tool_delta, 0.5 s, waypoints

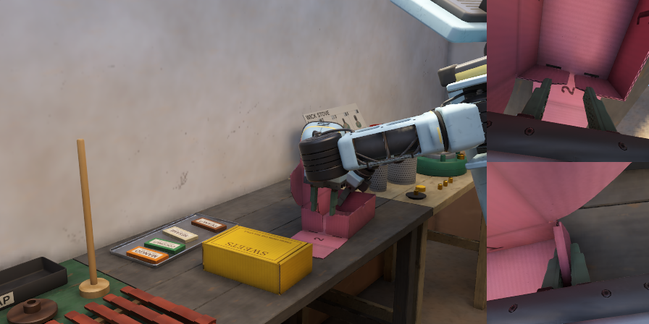R 310 536 1624, -43 86 27, 54 1 84, 9. L 220 490 1418, -3 100 4, 83 5 -55, 47. Base. Camera 572, 0 24 97, 100 2 0

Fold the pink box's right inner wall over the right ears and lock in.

R487500521499499500498 L499501512499499500501
